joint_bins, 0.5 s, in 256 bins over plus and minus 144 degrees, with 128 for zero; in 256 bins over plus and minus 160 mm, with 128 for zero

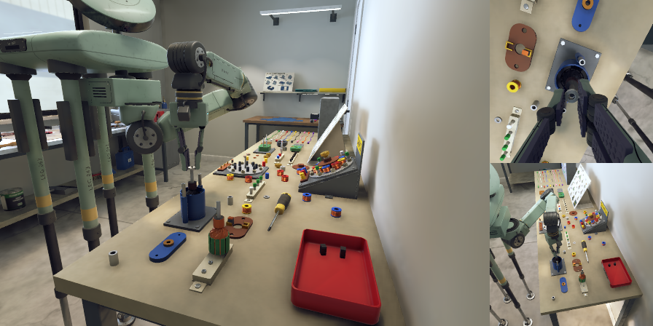R joints -48 109 58 131 55 99 -26, 494 -124 155, 0 0 -100, -91 -41 0, 16. Torso joints 618. Base. Camera 872 -671 331, -38 89 -26, 92 39 1

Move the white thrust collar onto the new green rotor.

140 130 132 112 132 133 144 25 128 128 128 128
